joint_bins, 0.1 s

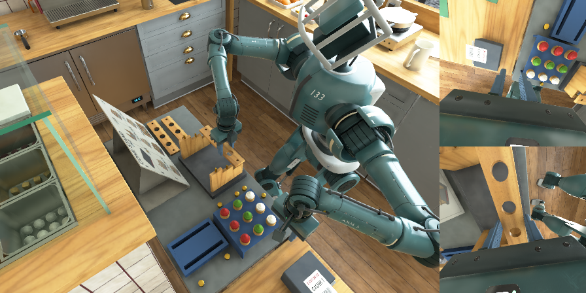R joints 100 18 -103 104 -83 78 -30, 395 -12 121, 0 1 -100, -91 -41 -1, 45. L joints 134 88 -118 122 100 -103 58, 327 390 217, 1 0 -100, 41 -91 0, 29. Torso joints 415. Base. Camera 574 653 966, -14 -62 -77, -97 24 -1

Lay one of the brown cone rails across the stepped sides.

127 128 127 128 127 127 129 83 128 128 128 128 128 128 128 67 128 128 128 128
